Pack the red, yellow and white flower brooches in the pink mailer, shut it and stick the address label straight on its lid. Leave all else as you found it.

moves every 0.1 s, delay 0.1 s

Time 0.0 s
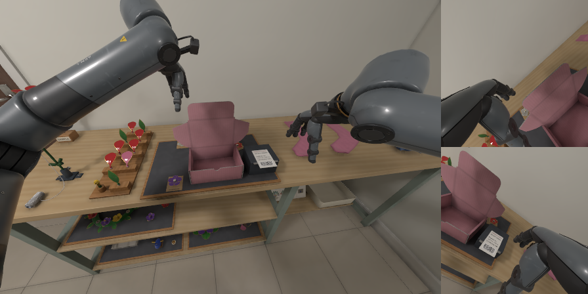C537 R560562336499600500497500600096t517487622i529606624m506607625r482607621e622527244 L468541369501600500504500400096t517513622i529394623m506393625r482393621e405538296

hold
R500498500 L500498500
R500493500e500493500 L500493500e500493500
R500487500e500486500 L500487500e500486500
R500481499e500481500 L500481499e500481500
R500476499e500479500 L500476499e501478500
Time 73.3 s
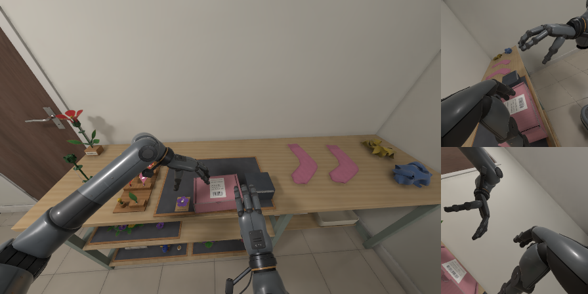C537 R518608314501543590481412543096t517487622i529606623m506607625r482607621e592609204 L473610340509599492404507472096t517513622i529394623m506393625r482393621e394591271

R500499499
R500499499
R500500499500499500500
hold
hold
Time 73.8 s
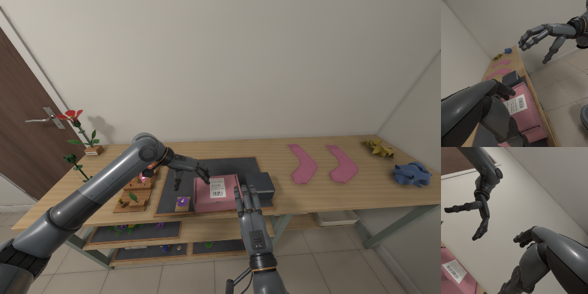C537 R518608314500543590481412543096t517487622i529606623m506607625r482607621e592609204 L473610340509599492404507472096t517513622i529394623m506393625r482393621e395591271

hold
hold
hold
hold
hold
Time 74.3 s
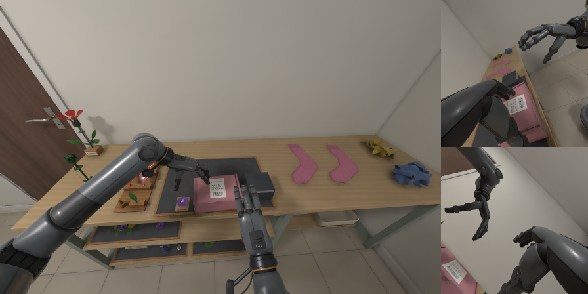C537 R518608314500543590481412542096t517487622i529606623m506607625r482607621e593609204 L473610340509599492404507472096t517513622i529394623m506393625r482393621e395591271

hold
hold
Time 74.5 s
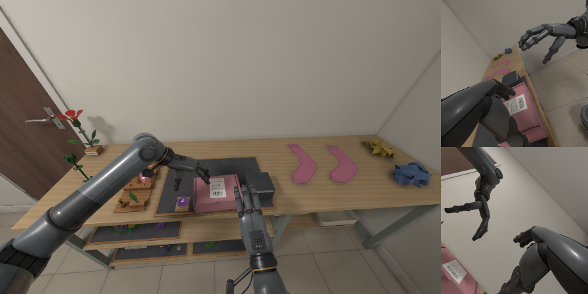C537 R518608314500543590481412542096t517487622i529606623m506607625r482607621e593609204 L473610340509599492404507472096t517513622i529394623m506393625r482393621e395591271

hold
hold
hold
hold
hold
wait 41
done
